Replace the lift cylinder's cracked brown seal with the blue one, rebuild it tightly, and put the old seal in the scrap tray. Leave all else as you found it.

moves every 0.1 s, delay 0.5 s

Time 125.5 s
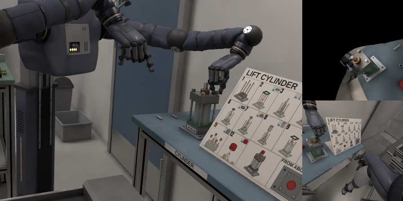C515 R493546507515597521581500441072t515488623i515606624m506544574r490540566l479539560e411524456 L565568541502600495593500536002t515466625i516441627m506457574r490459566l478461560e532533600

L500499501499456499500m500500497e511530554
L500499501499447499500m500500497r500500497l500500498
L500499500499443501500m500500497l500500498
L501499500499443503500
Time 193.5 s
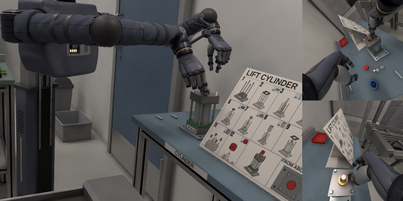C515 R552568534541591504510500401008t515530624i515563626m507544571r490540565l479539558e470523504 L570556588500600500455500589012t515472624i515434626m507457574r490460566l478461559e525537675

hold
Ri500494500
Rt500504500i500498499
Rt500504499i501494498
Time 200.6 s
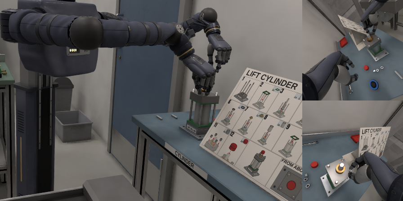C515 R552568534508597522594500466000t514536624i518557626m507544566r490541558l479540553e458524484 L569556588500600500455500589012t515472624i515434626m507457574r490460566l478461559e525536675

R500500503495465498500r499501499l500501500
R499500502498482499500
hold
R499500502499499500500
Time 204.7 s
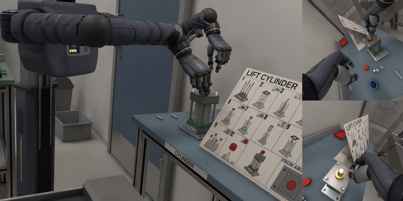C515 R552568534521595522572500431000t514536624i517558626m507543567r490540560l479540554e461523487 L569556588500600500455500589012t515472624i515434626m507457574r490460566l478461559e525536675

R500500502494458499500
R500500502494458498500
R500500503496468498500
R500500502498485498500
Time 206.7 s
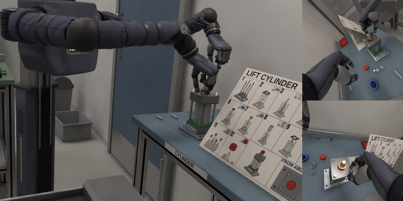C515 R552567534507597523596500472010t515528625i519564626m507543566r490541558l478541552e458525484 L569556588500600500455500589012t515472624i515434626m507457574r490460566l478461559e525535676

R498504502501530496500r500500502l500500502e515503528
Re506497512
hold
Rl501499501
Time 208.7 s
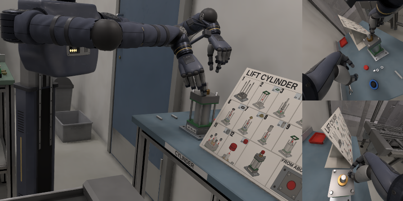C515 R552568534541591504509500400000t515537624i516559625m506544572r491540564l479539557e470526504 L569556588500600500455500589012t515472624i515434626m507457574r490460566l478461559e525536675

R502500501494452503500
R502500501494456501500
R501500501494458501500i503484494m500500497r500501499l500501499
R501500501494458500500
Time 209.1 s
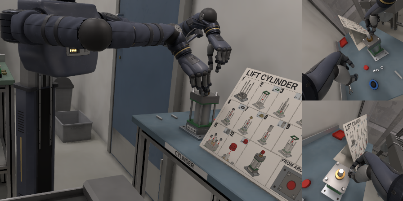C515 R552568534521595521570500429000t515537624i516559626m506544568r490540560l479540554e461525488 L569556588500600500455500589012t515472624i515434626m507457574r490460566l478461559e525537675

R501500502494457499500
R501500502494457498500m500501499r499501499l500501499
R501500502495467497500
R500500502498484498500
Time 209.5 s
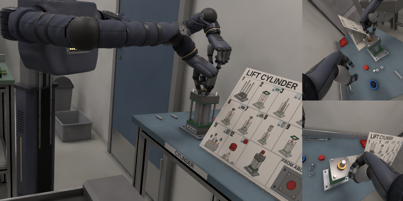C515 R552568534502598521600500491000t515536624i516559625m506544565r491540558l479540552e458526484 L569556588500600500455500589012t515472624i515434626m507457574r490460566l478461559e525535676

R500500501499495500500r500502499
hold
hold
R500499501501512501500t501509497i501492497e494495493
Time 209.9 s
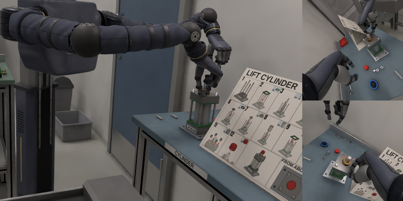C515 R552568534494599510586500550001t515536625i516558625m506545563r490541557l478541551e462530489 L569556588500600500455500589012t515472624i515434626m507457574r490460566l478461559e525535676

R500498500503525501500t500501500i500500501r500499500
R499497500504534501500t501499500i500502500
R499496499505539501500t501498500i500503500
R499497499506541501500t501497499i499504499
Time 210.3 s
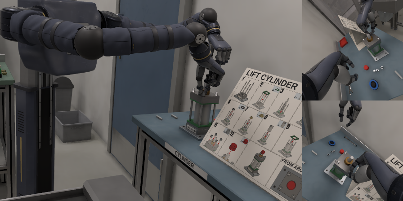C515 R552568534494599509582500558001t515535625i516558625m506545562r490542556l478542551e462531490 L569556588500600500455500589012t515472624i515434626m507457574r490460566l478461559e525535676

R499499499506543500500t500497500
R498501499506545498500t500497500m500500502r500499503l500500502
R498500500506546497500m500498507r500499504l500499503
R498500501506547496500m500499505r500499507l501498506
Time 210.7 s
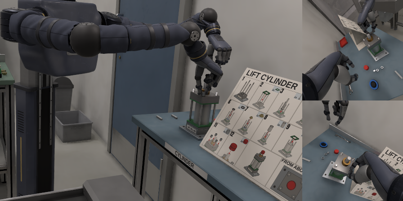C515 R552568534496599515596500529004t514533625i516559626m506545562r490542556l478542551e459528485 L569556588500600500455500589012t515472624i515434626m507457574r490460566l478461559e525536675

R498501502505549495500i500501501m500499507r500499506l500499504
R498503502504550494500m500501504l500500503e522500531
R498504502503551494500r500500502l500500502
R498504502502544494500m500500502r500500502
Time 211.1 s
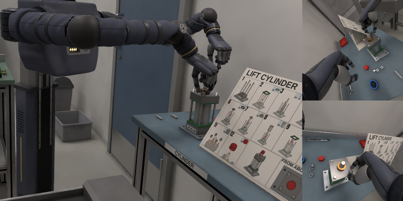C515 R552567534511597523591500458009t515530625i516563625m506545564r490541558l478541552e459523485 L569556588500600500455500589012t515472624i515434626m507457574r490460566l478461559e525536675

R498503502501525497500m500500502e513502525
R499502500500509500500l500500501 Le500503500
R499500499t501500500i500499499m500500502
hold
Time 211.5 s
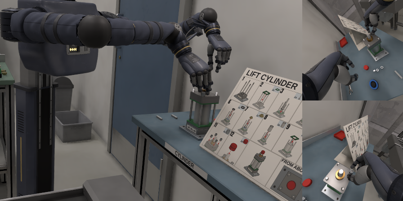C515 R552567534534593514540500408010t515529625i516564626m507544571r490540564l478540557e467523498 L569556588500600500455500589012t515472624i515434626m507457574r490460566l478461559e525535676

Rl501499501
Rt500502500i500499500
Rt500505500i500496500
Rt500505500
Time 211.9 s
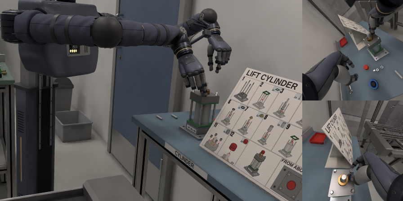C515 R552568534541591504509500400009t515530625i516564626m507544573r490540566l478540558e470524504 L569556588500600500455500589012t515472624i515434626m507457574r490460566l478461559e525537675

Rt500505500i500496500
Rt500505500i500501500
Rt500503500
Rt500505498i501493498m500500499
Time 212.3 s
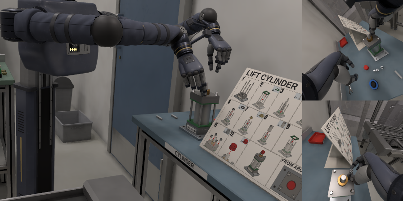C515 R552568534540591503508500400007t515531625i516563625m507544574r490540566l479539559e470523505 L569556588500600500455500589012t515472624i515434626m507457574r490460566l478461559e525536675

Rt501510496i502486496m500500497r500500497l500500498
R500500500500499500500t501516494i503481493
R500500499499486502500m500500497r500500497l501500497
R501499499499467504500i503483494m500500497r500500497l501501497
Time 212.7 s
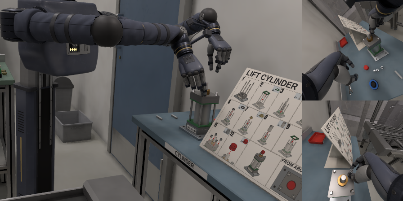C515 R552568534540591503508500400002t515535625i515561626m507544574r490540566l479539560e470523505 L569556588500600500455500589012t515472624i515434626m507457574r490460566l478461559e525536675

R502499498498453506500t502515494m500500497r500500497
R502499498496446507500m500500497r500500497l500500498
R502499499495447506500m500500497r500500497l500500498e479501471
R502499500495450505500e484496480
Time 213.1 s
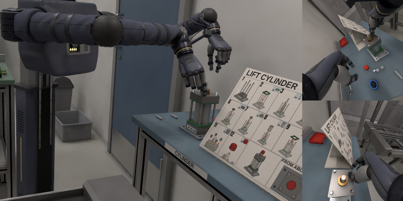C515 R552568534540592504511500401000t515537624i516560625m507544572r490540564l479539558e469523502 L569556588500600500455500589012t515472624i515434626m507457574r490460566l478461559e525536675

R502499500494453503500t503516494m500500497r500501498l500501498
R502499501494456501500
R502500501494458501500m500500497r499501498l500501498
R501500501494458500500
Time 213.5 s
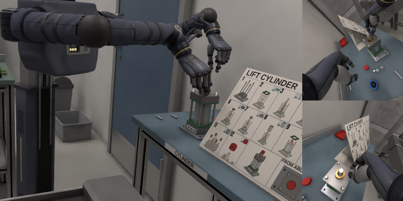C515 R552568534521595522573500432000t515537624i516559625m507544568r491540560l479539555e460523487 L569556588500600500455500589012t515472624i515434626m507457574r490460566l478461559e525536675

R501500502494458498500e508510508
R501500502494458498500i502485494m500501499r500502499l500501499
R500499502496469498500
hold
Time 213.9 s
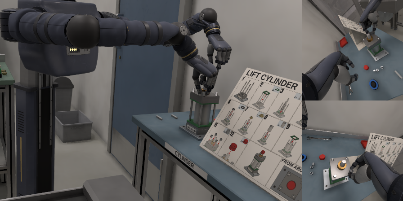C515 R552568534503598521599500487000t514536624i516559625m507544565r491540558l479540553e458524484 L569556588500600500455500589012t515472624i515434626m507457574r490460566l478461559e525536675

R500500501499497499500
hold
Rt502516495i502488496
R500499501501508501500t501507498i501494498
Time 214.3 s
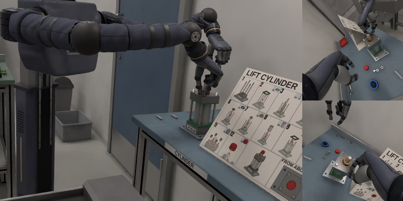C515 R552568534494599510585500552001t516535624i516558625m507545563r490542556l478541551e462529489 L569556588500600500455500589012t515472624i515434626m507457574r490460566l478461559e525536675

R500498500502520502500t500499500i500501500
R499497499504531502500t501499500i500502500
R499496499505538501500t501498500i500503500
R498497499506541501500t501498500i500503500e493491492
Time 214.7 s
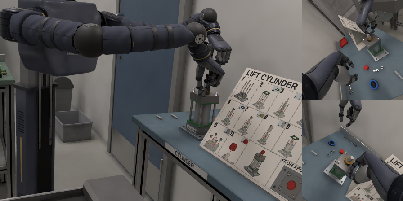C515 R552568534494599509582499557001t516535624i516558625m507545563r490542556l478542551e462529489 L569556588500600500455500589012t515472624i515434626m507457574r490460566l478461559e525536675

R498499499507544500500i499502500e498503497
R499500499507546499500t499498500i499502500m500500503r500498503l500499501
R499500499506548497500m500501504r500497503
R498501500506549496500i500501500m500499505r500499506l500498505e512493515
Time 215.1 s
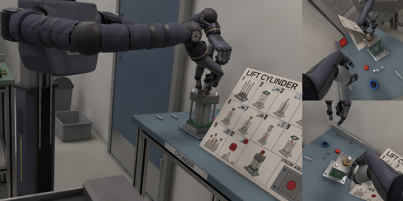C515 R552568534495599514594500534004t515533625i516559625m507545563r490542556l478542551e460527486 L569556588500600500455500589012t515472624i515434626m507457574r490460566l478461559e525536675

R497501502505550495500i500501500m499498507r500500504 Le500500500
R497502502504551494500m499498505r500500503l501498504
R498504502503551494500m499500505r500500502l501499504
R498505503502546494500m500500502r500500502l501500504
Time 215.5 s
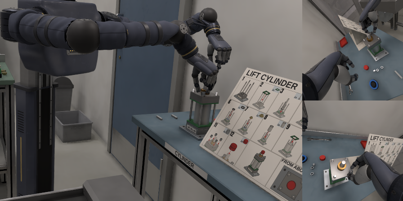C515 R552567534510597524592500462008t516531625i515562625m507545564r490541557l478541551e459525485 L569556588500600500455500589012t515472624i515434626m507457574r490460566l478461559e525536675

R499503502500527497500m500500502r500500502
R499501501500509500500m500500502r500500502
R499501499500502500500r500500502
hold
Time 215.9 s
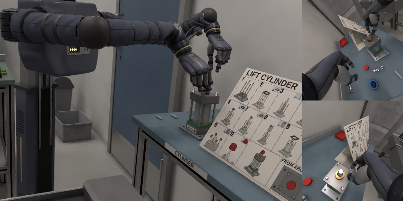C515 R552567534534593515541500409008t515530624i515564625m506543571r490540562l478539556e467525497 L569556588500600500455500589012t515472624i515434626m507457574r490460566l478461559e525536675

hold
Rt500505500i500496500
hold
Rt500505500
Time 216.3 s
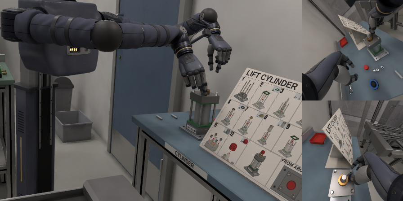C515 R552568535541591504509500400008t515530624i515564625m506543573r490540565l479539559e470526504 L570556588500600500455500589012t515472624i515434626m507457574r490460566l478461559e525536675

Rt500505500i500501500
Rt500505500
Rt500504499i500496499m500500499
Rt501509496i502489497m500500497r500500498l500500498
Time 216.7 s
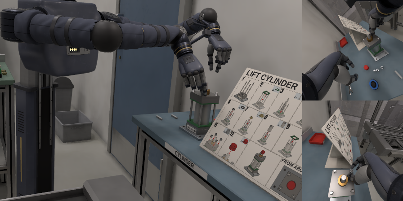C515 R552568534541591503508500400005t515532625i515562625m506543574r490540566l479539560e470527504 L569556588500600500455500589012t515472624i515434626m507457574r490460566l478461559e525536675

Rt502515494i503483495r500500497
R500500499500495501500t502516494i503483494m500500497l501500497
R500499499499479504500t502516494m500500497r500500497
R501499498499461506500m500500497r500500497l501500497e481493466
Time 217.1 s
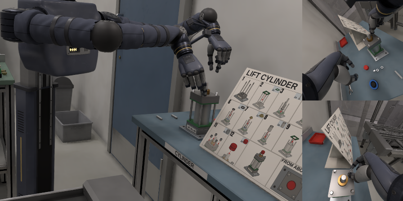C515 R552568535541591503509500400001t515537625i515563625m506544575r490540566l479539560e470527504 L569556588500600500455500589012t515472624i515434626m507457574r490460566l478461559e525536675

R502499497498450507500m500500497 Le500500500
R502499498496445507500m500500497r500500497l500500498
R503499499494447505500m500500497l500500498
R502499500494451503500m500500497r500501497l500500498e485498482
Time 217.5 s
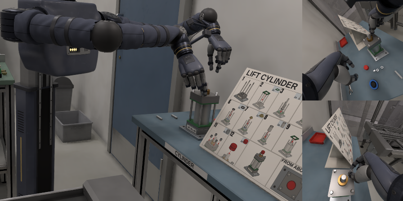C515 R552568534540591504511500401000t515537624i516560625m506544572r490540563l479539558e470527504 L569556588500600500455500589012t515472624i515434626m507457574r490460566l478461559e525536675

R502499500495455502500
R502499500495457501500m500500497l500501498
R502500501494458500500t503516494m500501498r499501499
R502500501493458499500
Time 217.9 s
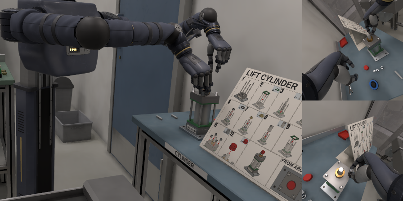C515 R552568534517596522579500438000t515537624i516560625m506544567r491540560l479539554e460525486 L569556588500600500455500589012t515472624i515434626m507457574r490460566l478461559e525536675

R501500502494458498500
R501500502495461498500i502486495m500500499r500501499l500501499
R501500502497476499500
hold
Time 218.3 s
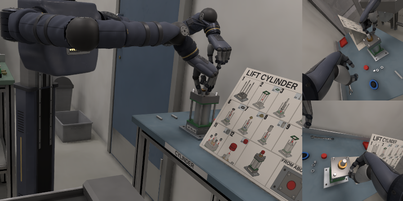C515 R552568534500598520600500501000t515537624i516559625m506544564r491541557l479540552e458526484 L569556588500600500455500589012t515472624i515434626m507457574r490460566l478461559e525536675

hold
R500500501500502500500t501516495i502488496r500501500
R500499501501512501500t500508498i501494498
R500498500502523502500t500499500i500500499r500499500e493489490
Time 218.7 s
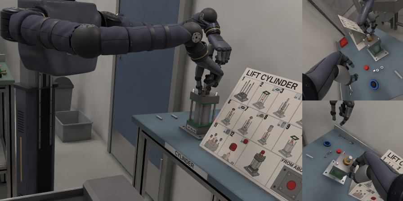C515 R552568534494599510584500555001t516536624i516559625m506545563r490542556l478541551e462530489 L569556588500600500455500589012t515472624i515434626m507457574r490460566l478461559e525536675

R499497500504533502500t501499500i500502500r500499500
R499496499505539501500t501498499i499503500
R499497499506542500500t501499499i499503500e494492493
R498500499506543499500i500501500
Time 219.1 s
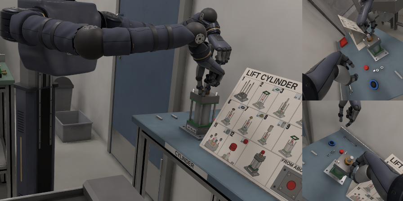C515 R552568534494599510584500555001t516535624i516558625m506545562r490543556l478541551e461530488 L569556588500600500455500589012t515472624i515434626m507457574r490460566l478461559e525536675

R498501500506544499500t500497500i500501500m500499504r500500503l500499501
R498500500506547498500i500501501r500499504l500498505
R498500501506550496500m500497505l500499504e513492517
R498502502505550494500i500501500m500500506r500499506
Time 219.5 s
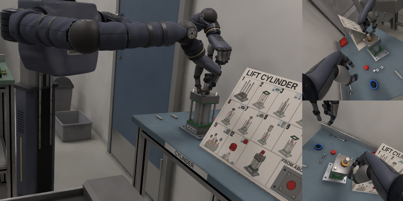C515 R552567534497598517599500515004t516533625i516560624m506545562r490542556l478541551e458525484 L569556588500600500455500589012t515472624i515434626m507457574r490460566l478461559e525536675

R498503502504550494500l501500504
R498504502503551494500t499500500m500500504r500500504l501499504
R498504503502543494500i499500500m500500502r500500502l501499504e522503539
R498503503500523497500m500500502r500500502l500500502e512500523 Le500500500
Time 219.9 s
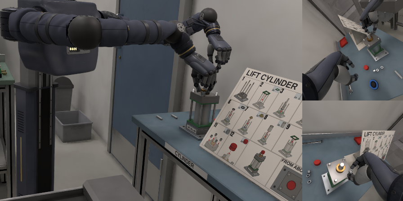C515 R552567534513596523587500450007t516531624i516562625m506544565r490541559l478540552e459523486 L569556588500600500455500589012t515472624i515434626m507457574r490460566l478461559e525536676

Rm500501502
hold
R499501499
hold
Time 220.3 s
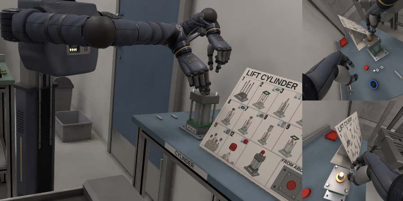C515 R552567534537592511529500404008t516530624i516564625m507543571r490540564l479539558e468524499 L569556588500600500455500589012t515472624i515434626m507457574r490460566l478461559e525536675

hold
R501499500500501500500
hold
hold
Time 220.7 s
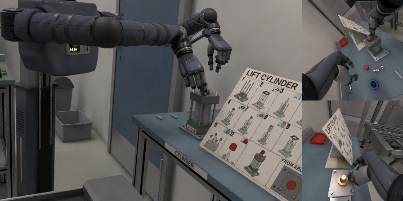C515 R552568534541591503509499400008t514530624i515564625m507543573r490540566l479539560e470524504 L569556588500600500455500589012t515472624i515434626m507457574r490460566l478461559e525536675

hold
Rt500501500i500499500
Rt500504500i500496500
hold
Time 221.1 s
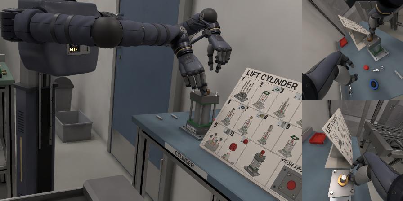C515 R552568534541591503509499400008t514530624i515564625m507543574r490540566l479539560e470524505 L569556588500600500455500589012t515472624i515434626m507457574r490460566l478461559e525536675

Rt500504500i500496500
Rt501503500i500501500
Rt500503500
Rt500501500i500497500
Rt501507498i502490498m500500499r500500498l500500499
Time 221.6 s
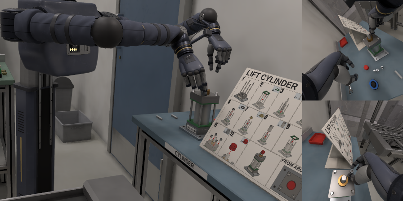C515 R552568534541591503508499400004t515533624i515561625m507543574r490540566l479539560e470524505 L569556588500600500455500589012t515472624i515434626m507457574r490460566l478461559e525536675

Rt502513495i503484495m500500497r500500497l501500497
Rt502515494i503483493
R500500500500498500500t501516494i502483493m500500497r500500497l501501497
R500500500500484503500t502514495i502486495m500500497r500500497l501500498
R500500498499466506500t501509497i501491497m500500497l500500498
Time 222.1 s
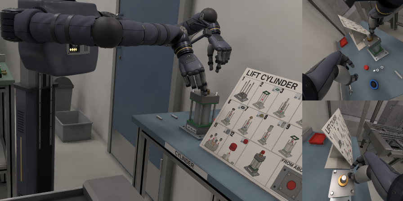C515 R552568534541591503508499400002t515535624i515561626m507544574r490540566l479539560e470524505 L569556588500600500455500589012t515472624i515434626m507457574r490460566l478461559e525536675

R500499497498452507500i501490497m500500497r500500497l500500498e477497461
R500499497496445507500t500510497i501489496m500500497l500500498
R501499497495446506500t500512496i502487495m500500497r499500497l500501498e479498471
R501499498494450504500t500514495i503486495m500500497l500501498e483496479
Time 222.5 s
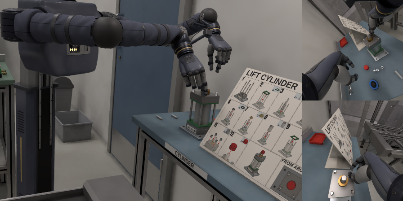C515 R552568534541591503509499400000t515536623i516559625m507544571r490540563l479539557e470524504 L569556588500600500455500589012t515472624i515434626m507457574r490460566l478461559e525536675

R501499498494454502500t500515495i503486495m500500497r500501498
R501499498494456501500i502486495m500501498l500501499
R501499498494458501500l500501499
R502499498494458500500m500501499r499501499
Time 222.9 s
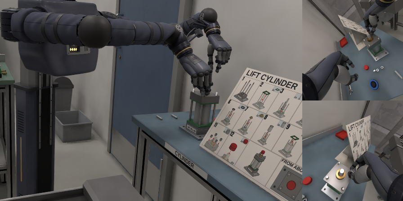C515 R552568535523595521568500426000t516537623i516558625m507544567r491540560l479540554e463523490 L569556588500600500455500589012t515472624i515434626m507457574r490460566l478461559e525536675

R502500498494457498500
R501500498495458497500e512508513
R501500498497472498500t497515494i502488495r500502499
R501500498499488499500
